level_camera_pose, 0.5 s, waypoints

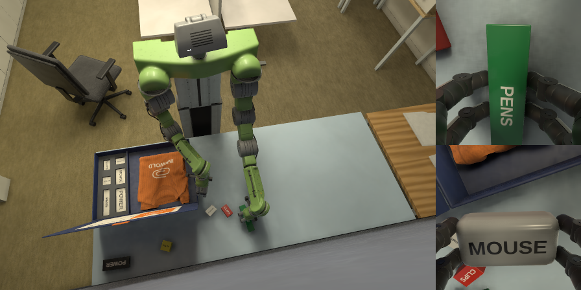R -52 1334 362, 1 100 -8, 13 8 99, 95, tips 18 -56 147, 18 55 147, -18 55 146, -18 -56 147. L 202 1435 206, -13 99 -5, 94 14 32, 31, tips 18 23 146, 18 -24 146, -18 -24 146, -18 23 146. Base. Camera 1459, 2 91 42, 100 -2 0
R487833341501600492513508599095t500500500i500500500m500500500r500500500 L551859301487599495594514532031t500500500i500500500m500500500r500500500 B500500500

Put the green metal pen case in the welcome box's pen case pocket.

R487833341501600491513508599080t500515500i500478500m500476500r500524500 L551852302487599495594514532017t500488496i500516495m500516495r500484495
